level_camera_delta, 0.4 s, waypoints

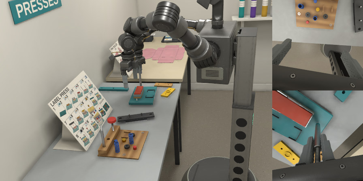R -51 815 2059, -1 100 0, -58 0 82, 15. L -83 591 1374, 0 100 0, 39 0 92, 110. Base. Camera 1759, -4 43 90, 100 9 0

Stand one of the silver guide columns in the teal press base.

R500508500500501500485 L500500500 B500500500
